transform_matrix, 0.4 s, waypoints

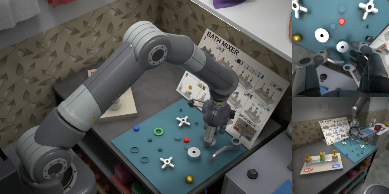R 669 -78 85, 0 2 -100, 89 46 1, 57, tips 0 -41 175, 30 39 177, 0 39 178, -30 39 178. Base. Camera -219 -719 1343, 47 53 -71, 75 -66 0
matrix: -0.458 0.889 -0.004 0.669 0.889 0.458 0.021 -0.078 0.020 0.006 -1.000 0.085; gripper: 0.057; thumb: 0.000 -0.041 0.175; index: 0.030 0.039 0.177; middle: 0.000 0.039 0.178; ring: -0.030 0.039 0.178
base: 0.000 0.000 0.000

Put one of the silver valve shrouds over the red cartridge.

matrix: -0.465 0.885 0.002 0.675 0.885 0.465 0.012 -0.071 0.010 0.007 -1.000 0.039; thumb: 0.000 -0.041 0.176; middle: 0.000 0.040 0.178
